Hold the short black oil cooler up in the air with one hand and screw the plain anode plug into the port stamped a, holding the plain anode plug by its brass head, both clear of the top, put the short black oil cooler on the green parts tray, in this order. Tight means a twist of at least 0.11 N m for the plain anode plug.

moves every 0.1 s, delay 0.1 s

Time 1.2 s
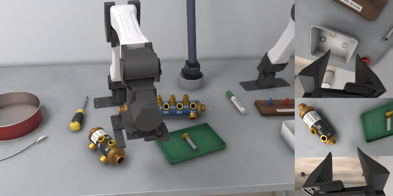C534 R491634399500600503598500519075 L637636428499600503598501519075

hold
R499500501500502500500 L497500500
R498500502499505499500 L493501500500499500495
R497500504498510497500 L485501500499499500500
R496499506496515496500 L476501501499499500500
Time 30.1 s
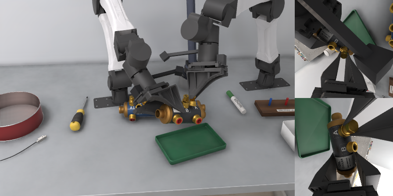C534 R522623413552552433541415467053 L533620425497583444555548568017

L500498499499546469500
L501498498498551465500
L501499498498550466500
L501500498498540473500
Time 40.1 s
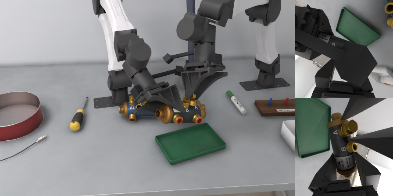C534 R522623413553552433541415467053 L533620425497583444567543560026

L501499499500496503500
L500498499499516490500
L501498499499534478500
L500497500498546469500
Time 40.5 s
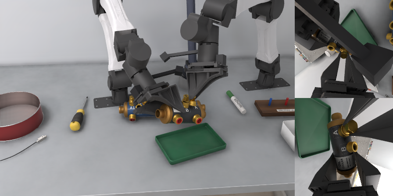C534 R522623413553552433541415467053 L533620425497583444562545564017

L500497500498552466500
L501498498498551466500
L501498498499541472500
L501498499499526482517
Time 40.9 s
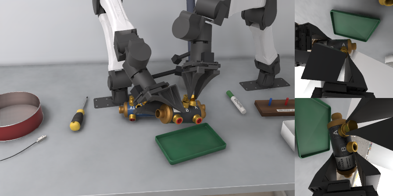C534 R522623413553552433541415467053 L533620425497583444599511511017

L500499499499504498500
L500499500500484511500
L498500501501466523500
L499499501501454531500
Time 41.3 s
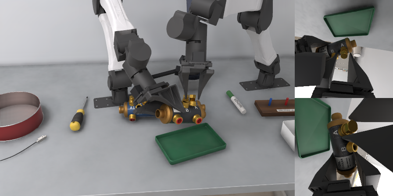C534 R522623413553552433541415467053 L533620425497583444600506503034

L501498499501448535500
L502497499501449535492
L502497499501459529500
L501498500500474518466
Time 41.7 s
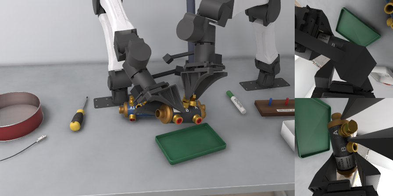C534 R522623413553552433541415467053 L533620425497583444573540555034

L500498500500496503500
L502499498499516489500
L500498500499534477500
L500498500498545470500
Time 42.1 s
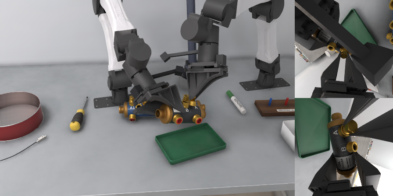C534 R522623413553552433541415467053 L533620424497583444562545564017

L501498499498551466500
L501498499498551466500
L500498499499541472500
L500498499499527482517
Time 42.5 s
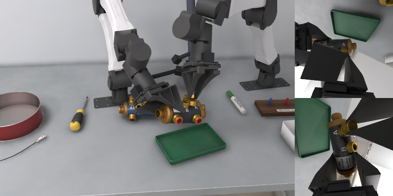C534 R522623413552552433541415467053 L533620425497583444599512511017

L500499499500504497500
L500499500500484511500
L498500502501466523500
L500499501501454531500
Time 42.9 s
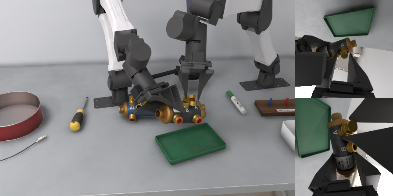C534 R522623413552552433541415467053 L533620424497583444600503498034

L501497499501448535500
L501497499501449535492
L501497500501459529500
L501498500501474518474
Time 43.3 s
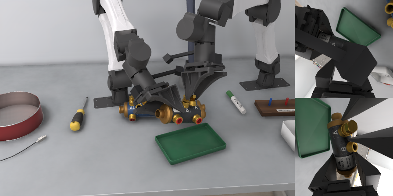C534 R522623413553552433541415467053 L533620425497583444573540555026

L501498500500496503500
L501498499499516490500
L501498500499534478500
L500498500498545470500
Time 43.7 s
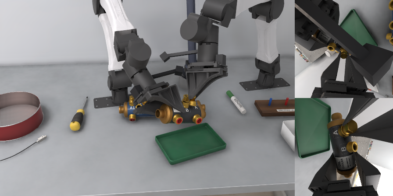C534 R522623413553552433541415467053 L533620425497583444567543560017

L500498500498551466500
L501498498498551466500
L501498498498541472500
L501498498499528481500
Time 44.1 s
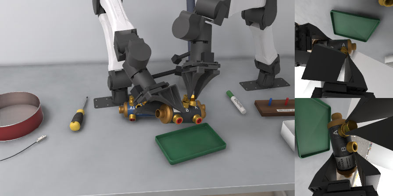C534 R522623413553552433541415467053 L533620425497583444600506504017

L500498498499515490500
hold
hold
L500499499500489507517
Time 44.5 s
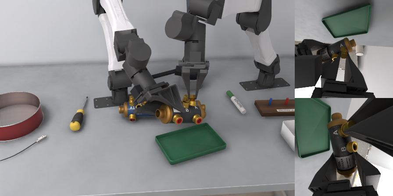C534 R522623413553552433541415467053 L533620425497583444599494485017

L499499499500477515500
L499499501501464525500
L501498500501454531500
L502496499501448536500
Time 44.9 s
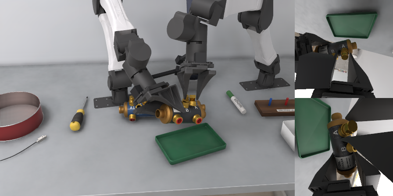C534 R522623413553552433541415467053 L532620425497583444599510510034

L501496498501449535492
L501497499501459528500
L501499499500474518468
L502500499500496503500
